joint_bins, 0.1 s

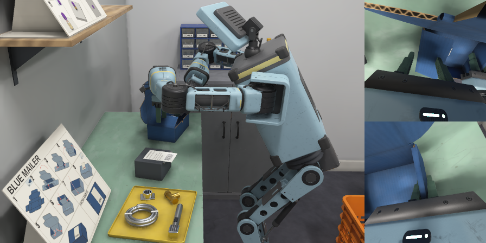R joints 127 27 -116 120 55 -75 108, 498 -108 21, 50 -6 -87, -10 -100 1, 11. L joints 121 25 -88 96 92 -93 64, 511 85 110, 1 1 -100, -11 -99 -1, 55. Torso joints 385. Base. Camera 64 1674 751, 20 -91 -37, -98 -21 0

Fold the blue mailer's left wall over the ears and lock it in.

128 128 128 128 128 128 128 26 127 132 126 138 116 134 134 147 128 128 128 128
